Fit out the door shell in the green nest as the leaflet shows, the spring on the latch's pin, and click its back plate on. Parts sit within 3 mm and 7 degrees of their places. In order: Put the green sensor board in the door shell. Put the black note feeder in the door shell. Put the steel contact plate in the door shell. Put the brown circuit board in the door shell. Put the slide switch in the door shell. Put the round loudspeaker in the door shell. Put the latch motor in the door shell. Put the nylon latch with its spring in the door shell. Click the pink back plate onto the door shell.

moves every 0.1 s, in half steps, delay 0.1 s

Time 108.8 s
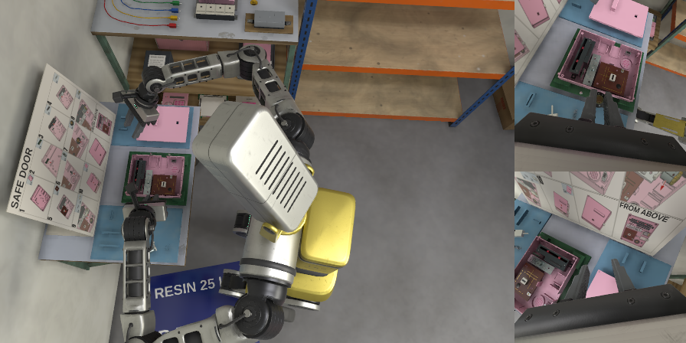C569 R401783393453581465440500580041e496742432 L425786344496579561600500506014e434753240

L537500590502510500500
L536504585500510500500
L531512574500508500500
L524520560502506500500
L517526537502504500500
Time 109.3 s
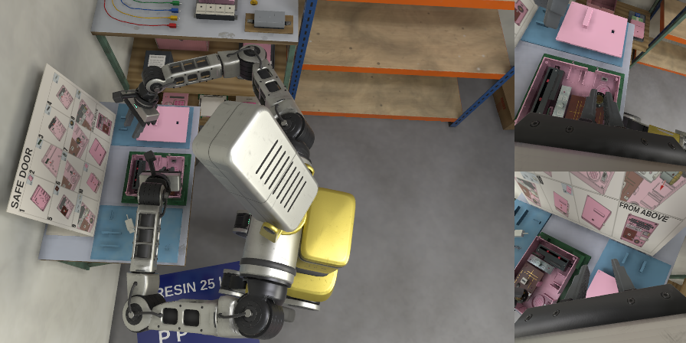C569 R401783393453581465440500580041e496742432 L434788365501579562600500498014e434755260

L511528521
L504518509500502500500
hold
hold
L500500498
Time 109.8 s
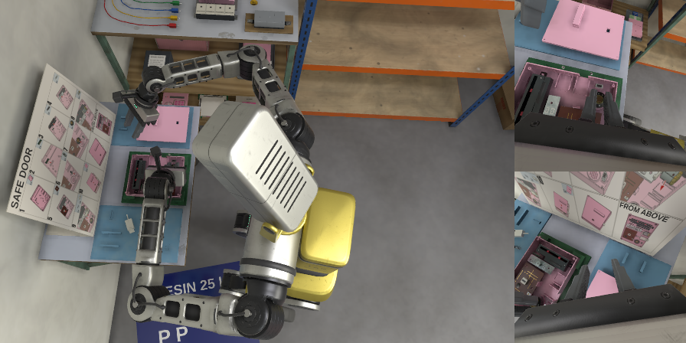C569 R401783393453581465440500580041e496742432 L435792368502579562600500497014e435756263

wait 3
L500504500
L500508500
L500510500
L500508500
L500506500
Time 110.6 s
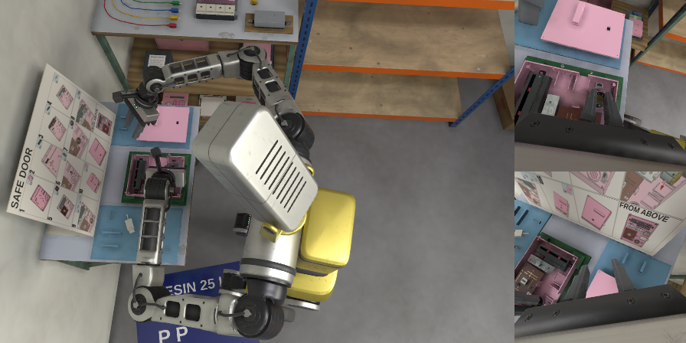C569 R401783393453581465440500580041e496742432 L435793368502579562600500497014e435757262

hold
hold
hold
L500498500500500500510
L500498500500500500503
L499488498
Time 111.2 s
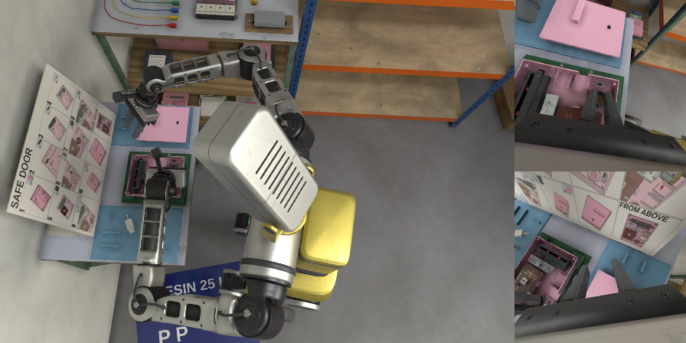C569 R401783393453581465440500580041e496742432 L435794368502579562600500497023e435757262

L498472491500498500500
L494464484500488500500
L490472475500474500500
L487482468500466500500
L487490464500462500503
